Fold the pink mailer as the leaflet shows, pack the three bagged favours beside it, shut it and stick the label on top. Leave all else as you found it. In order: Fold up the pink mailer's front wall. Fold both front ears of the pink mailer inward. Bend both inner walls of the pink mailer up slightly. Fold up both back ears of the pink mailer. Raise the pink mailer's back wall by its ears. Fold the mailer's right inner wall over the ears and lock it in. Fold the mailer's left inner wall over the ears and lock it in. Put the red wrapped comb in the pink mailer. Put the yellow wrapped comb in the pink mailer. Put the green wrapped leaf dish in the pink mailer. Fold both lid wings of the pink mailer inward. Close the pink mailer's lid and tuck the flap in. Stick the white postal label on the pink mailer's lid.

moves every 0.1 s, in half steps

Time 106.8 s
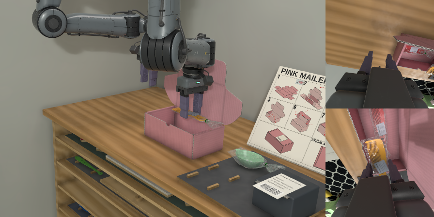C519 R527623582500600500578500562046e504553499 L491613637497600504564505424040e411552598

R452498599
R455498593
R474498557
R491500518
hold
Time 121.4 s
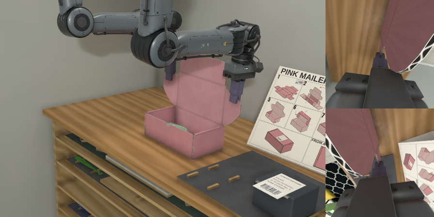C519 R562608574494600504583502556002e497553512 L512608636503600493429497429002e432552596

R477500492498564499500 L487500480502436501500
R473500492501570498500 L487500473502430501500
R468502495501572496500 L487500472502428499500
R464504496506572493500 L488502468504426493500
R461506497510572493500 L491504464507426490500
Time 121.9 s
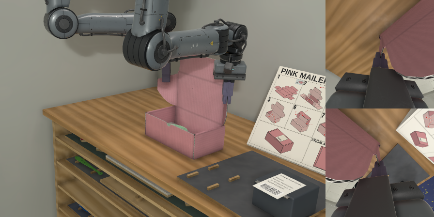C519 R555608572502600508599499490002e493552501 L508608629508600500491501400002e419553596

R463506500512574493500 L492506462506428487500
R465508505512572493500 L496508463504428487500
R467510505517566492500 L499508466503434482500
R468512503522558489500e473490472 L498510468506442479500
R471514500523544486500 L495514472509456475500
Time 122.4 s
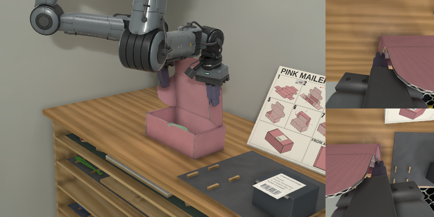C519 R545610572518597516573498431002e490550488 L507610619519597515553503416002e407551610

R473518499526530482500 L492518477512470472500e479486554
R477522492525516476500 L487522480516484471500e484486550
R479524486524504473500 L483524481520496472500e488488542
R483526487523500471500 L483526485522502473500e492492523
R486526490523500471500 L485528487522500473500e492498498
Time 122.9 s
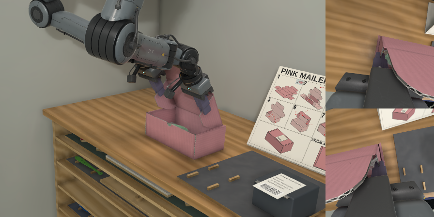C519 R540616570542584534562501421002e474543478 L503616614541584535565499424002e403548622

R486528490522498473500 L485530487522500473500e493504481
R488528490522500473500 L489530489522500473500e497506474
R490526493520500472500 L490530491520500474500
R493524494520500474500 L492528492519500476500
R495522496518500480500 L493526494518500480500
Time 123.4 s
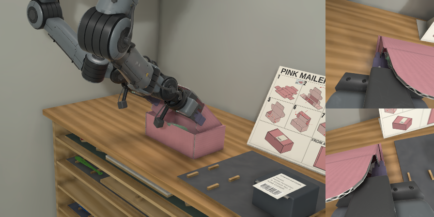C519 R536624568561562550563501422002e472540473 L500624612560562550565498424002e403549615

R497518497513500483520 L495522495513500483520
R498510499507500490500 L499512498507500490500
hold
L501502498
hold
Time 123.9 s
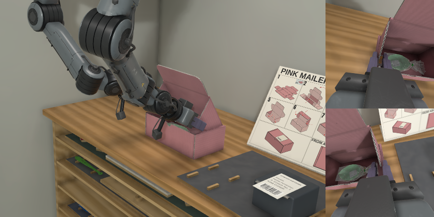C519 R536626567566553554563501422022e472541475 L500626611565553554565498424022e404550611

hold
R499498498 L499498498
R483486485 L483486485
R466474472500500500504 L466472474501502502504
R464472467498496501500 L459464474502506507500
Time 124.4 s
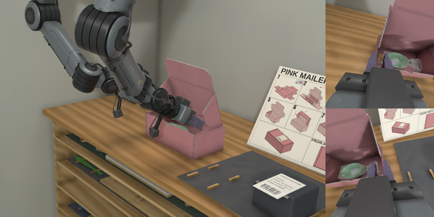C519 R532623564565553554563501422022e469538471 L496623608565554554564499423022e401550610

R476472473494490500516 L468460489502510515514
R499474481485478496500 L483456510502520530500e473482561
R513478483478466496512 L490454528505530541520
R521478485476462497500 L496450538505536547500
R521480483474460495513 L496450536505536549510
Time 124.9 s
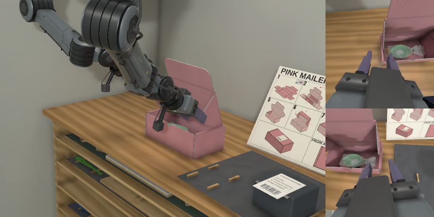C519 R532616558553561559579489440050e478532456 L490611611556571542543518412045e394544626

R518484486474460495500 L502452538507536548500
R517486490476462497509 L512456539506536545500
R514488494482466497500 L522464533502534538500e504486530
R511492499487470494500 L525472528498534531500e475498485
R508494500491472495504 L525476523497534526500e465516438
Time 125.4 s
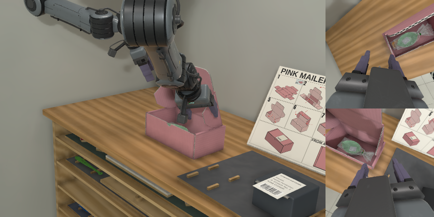C519 R536613556536571561593476474072e496528447 L494600620537589528501530404055e393540635

R510494503495472495500 L532478528497534524500e485536396
R513494506498470493500 L538478529498534522500e521544379
R512496510498468491504 L541478532499536525500
R510496515498462491500 L550474537498540531500
R513496520499456489504 L559470533497544532500
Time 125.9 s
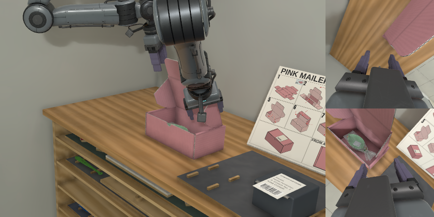C519 R538612558523571567595469500080e512526445 L503594628523596517466524409055e404551607

R515496521501454490500 L566472510499542527500
R509498519501456490504 L564478485500534521500
R507498519499456489500 L564486458501524513500
R508498517499456489504 L568490436500520506500
R510500515499454489500 L571492424501518504500
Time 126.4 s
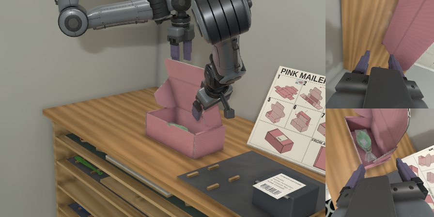C519 R542611564498570571580459543092e529524449 L523588622507599510433512427055e431552607

R508500515498460491500 L570492422501516504500
R506498510499478496500 L570494420501516504500
R499500502 L561494430501516504500
L532496459
hold
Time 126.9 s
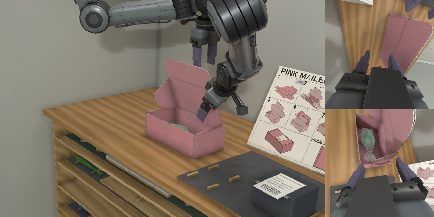C519 R543611565488571570569456557092e536524453 L540586604504599511423510436055e448548605

hold
hold
R504512522495500505500 L490494491504500495500
R505524541491498510500 L476490481507500491500
R500530546 L470488481509500490500
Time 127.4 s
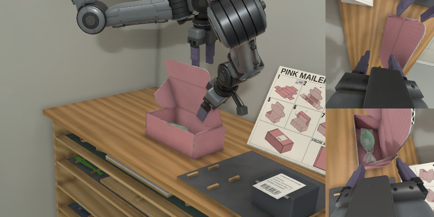C519 R543612569486572568570459558092e537528459 L538585602507599512424513437055e444549607

R495532532498500501483 L474488480507500490500
R496520515 L483494485504500495500
R498506506500500500500
hold
hold
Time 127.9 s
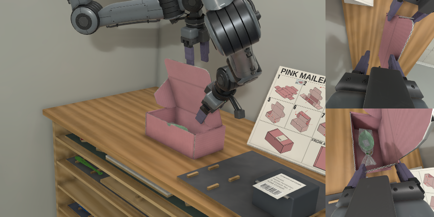C519 R543618575484573567571462559077e536533464 L533583599512598517425520437055e440550610

hold
L497502497
R499504498503500497500 L478512481e482502512
R495506496508500492500 L459526468
R493508494510500488500 L452544464
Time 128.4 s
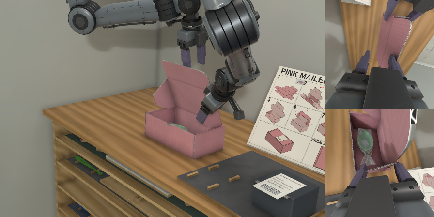C519 R542618575486571569570458558077e535533462 L529586596512598517425520437055e437550612

R495508495507500490500 L459558468500500500500
R499506498507500491500 L471564477502500499500
R499504498504500495500 L482566489
R499500498501500498500 L492564498505500497500
L499560504
